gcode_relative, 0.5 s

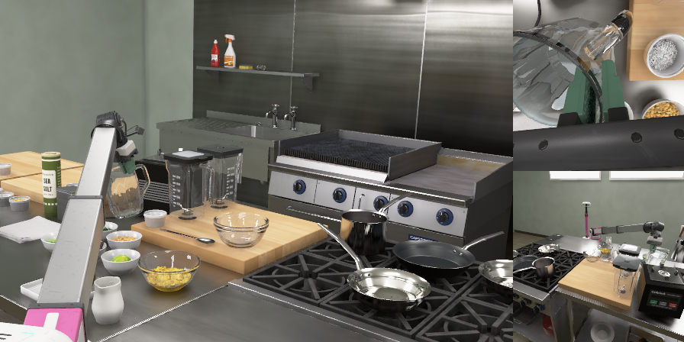R 843 -989 205, 0 -44 -90, -99 -15 7, 11. Camera -754 359 655, 60 -77 -21, -79 -62 3

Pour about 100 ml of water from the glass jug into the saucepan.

G91 G1 X-3.7 Y5.0 Z9.8 A0.0 B-0.3 C-0.5 S0.1
